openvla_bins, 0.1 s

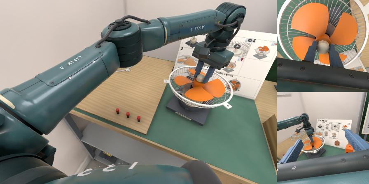R 423 9 111, -12 -65 75, 99 -15 4, 110. L 244 -57 497, 0 71 70, -53 -59 60, 31. Base. Head 23 45. Camera 1340, 0 -71 -70

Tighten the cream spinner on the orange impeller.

128 128 128 128 128 128 255 128 128 128 127 128 128 106 128 128 128 128 128
